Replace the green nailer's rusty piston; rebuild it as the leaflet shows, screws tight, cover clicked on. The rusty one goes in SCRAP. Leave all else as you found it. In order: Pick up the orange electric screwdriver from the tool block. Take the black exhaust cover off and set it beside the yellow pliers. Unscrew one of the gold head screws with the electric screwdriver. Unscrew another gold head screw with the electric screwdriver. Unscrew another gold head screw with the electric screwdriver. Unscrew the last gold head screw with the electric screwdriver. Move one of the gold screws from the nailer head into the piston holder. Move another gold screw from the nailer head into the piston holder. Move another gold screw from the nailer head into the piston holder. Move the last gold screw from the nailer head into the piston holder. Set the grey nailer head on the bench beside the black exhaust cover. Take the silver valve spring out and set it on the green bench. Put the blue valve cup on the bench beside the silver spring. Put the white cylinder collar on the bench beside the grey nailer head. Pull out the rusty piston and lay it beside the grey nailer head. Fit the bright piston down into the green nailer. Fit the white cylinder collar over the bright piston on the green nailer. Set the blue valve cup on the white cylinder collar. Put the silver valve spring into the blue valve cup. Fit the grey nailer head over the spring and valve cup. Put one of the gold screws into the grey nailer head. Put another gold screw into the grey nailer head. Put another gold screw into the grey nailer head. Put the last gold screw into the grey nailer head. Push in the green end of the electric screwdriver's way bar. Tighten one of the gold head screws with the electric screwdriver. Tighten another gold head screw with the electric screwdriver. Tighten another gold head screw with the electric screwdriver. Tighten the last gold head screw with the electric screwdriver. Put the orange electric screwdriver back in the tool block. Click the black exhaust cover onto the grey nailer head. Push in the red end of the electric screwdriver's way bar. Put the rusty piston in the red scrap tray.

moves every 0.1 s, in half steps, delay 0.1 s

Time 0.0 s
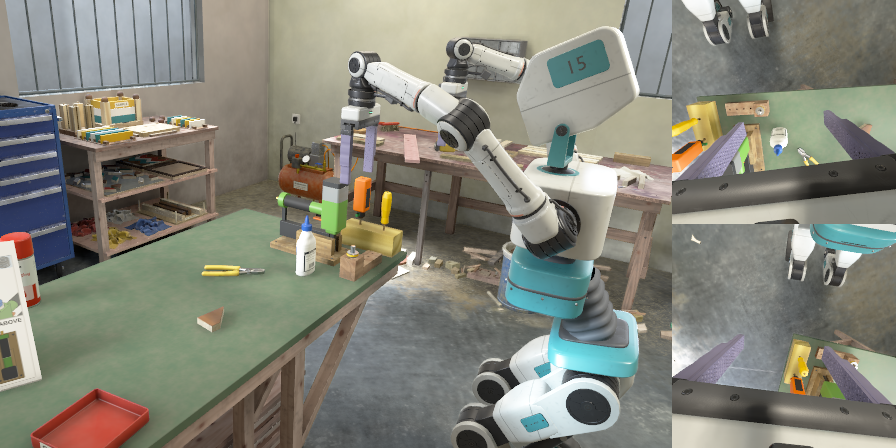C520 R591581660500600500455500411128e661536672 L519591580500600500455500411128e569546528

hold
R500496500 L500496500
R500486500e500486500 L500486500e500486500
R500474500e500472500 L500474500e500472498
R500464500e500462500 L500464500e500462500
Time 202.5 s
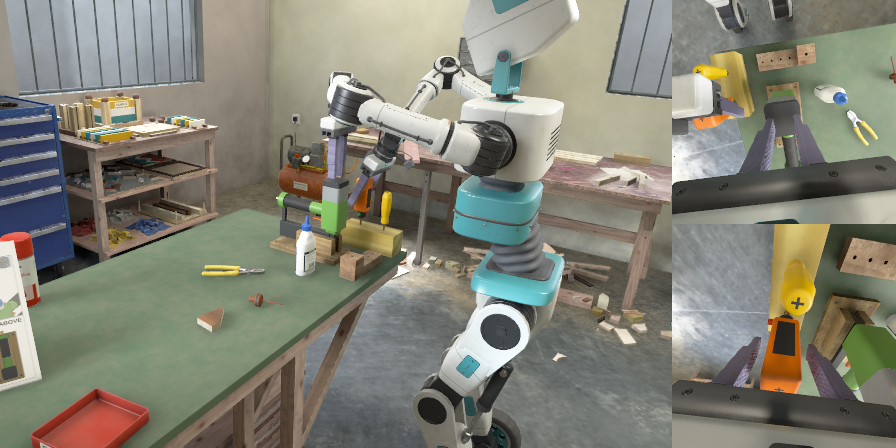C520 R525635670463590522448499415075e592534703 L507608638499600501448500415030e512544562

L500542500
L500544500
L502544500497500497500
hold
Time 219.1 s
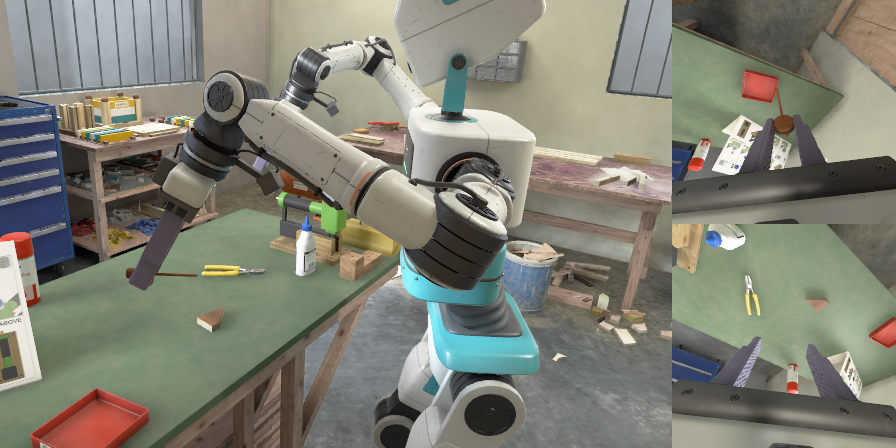C520 R461584564456590503492499400075e527521627 L441584416453588499502500400031e535553384

L501500498
hold
hold
hold
L487520507
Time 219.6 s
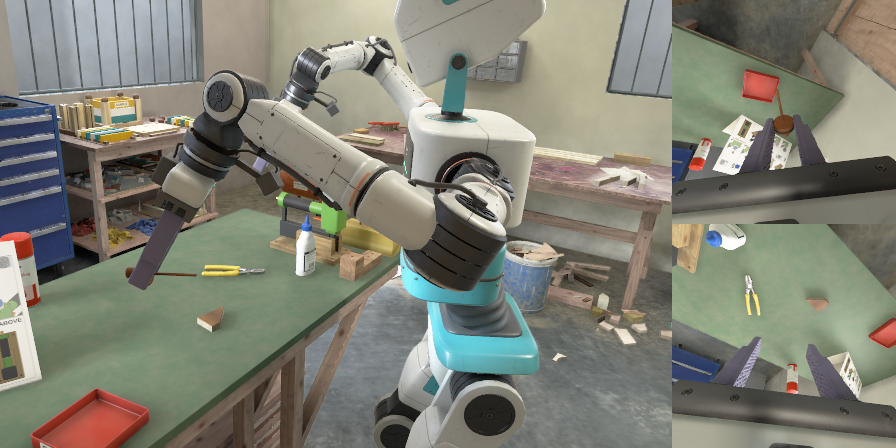C520 R460584564456590503493499400075e528521627 L441584415453588499502500400031e535553384

L475542515
L461566524
L452582531500502500500
L448590532
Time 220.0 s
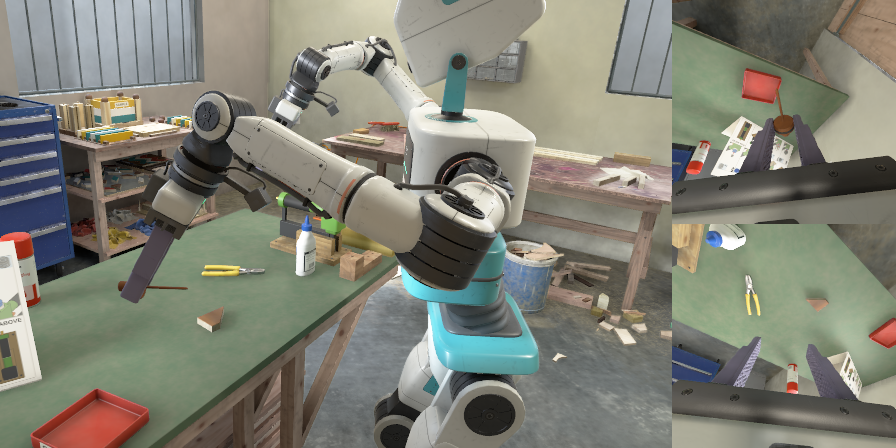C520 R461584564456590503493499400075e528521627 L436593418453588499502500400031e531554385

L446592532500502502500
L445592535
L447590534500502502500e448510530
L446590532
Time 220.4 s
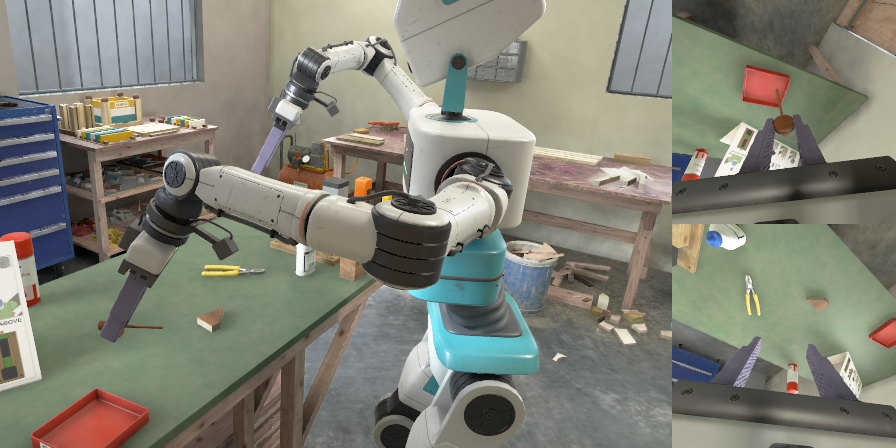C520 R461584564456590503493499400075e528521627 L423616426453588500500500400031e519557391

L446590532500502502500
L447590534
L446590532500502500500
L446590532
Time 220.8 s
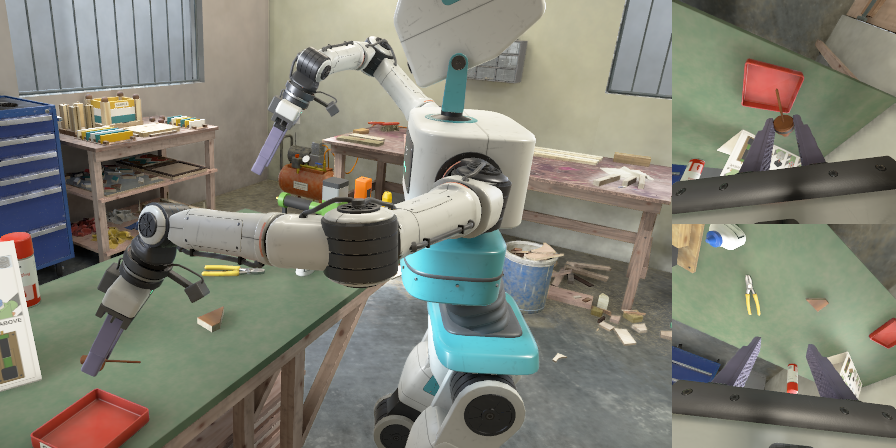C520 R461584564456590503493499400075e528521627 L413633433453588501499500400031e510561398

L448588532499502502500
L461572524
L477552514
L489526505
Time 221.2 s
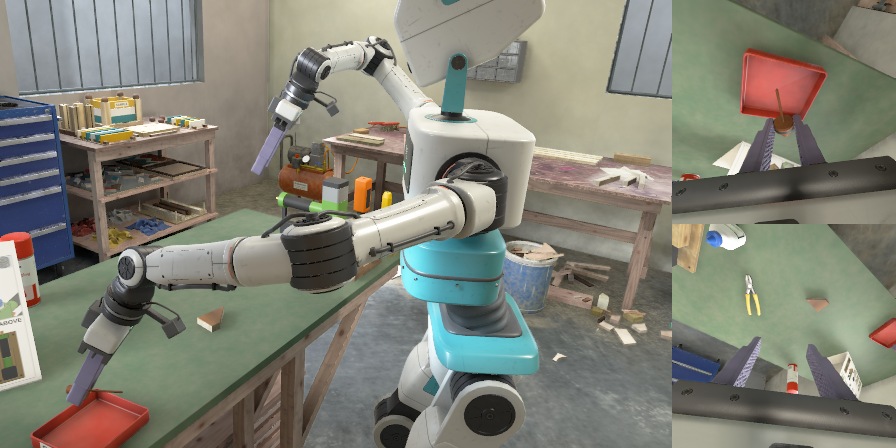C520 R460584564456590503493499400075e528521627 L402653439453588501498500400031e498571410

L496508501
L500500500
hold
hold
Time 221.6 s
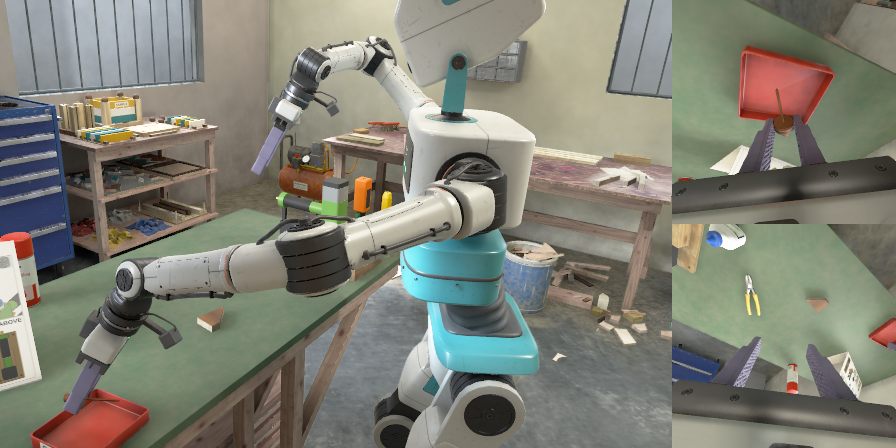C520 R460584564456590503493499400075e528521627 L401655440453588501498500400031e498572411

hold
hold
L500498498
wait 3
L502518500
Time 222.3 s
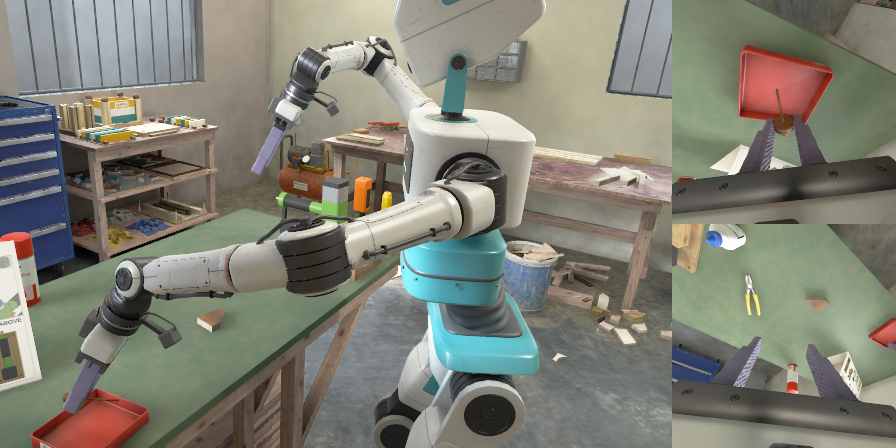C520 R461584564456590503493499400075e528521627 L401655440453588501498500400031e498572411

L502536500
L502544500
L502544500
L502538500
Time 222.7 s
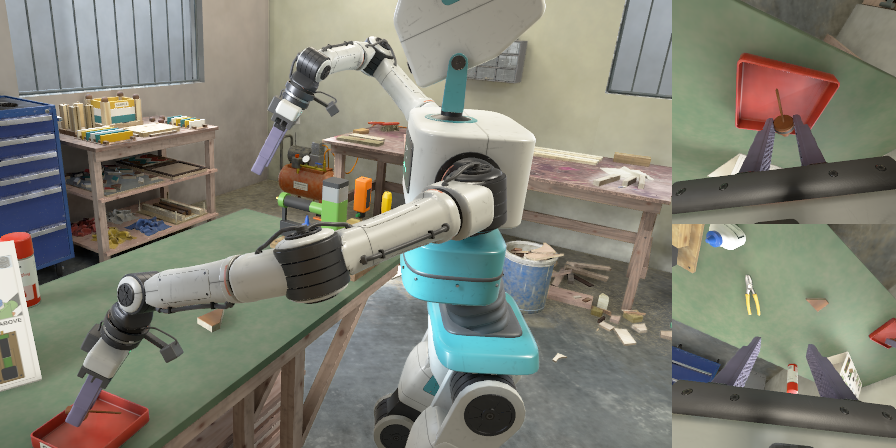C520 R460584564456590503493499400075e528521627 L401663439453588501498500400031e497575412

L502530500
L500514500
hold
L500500500
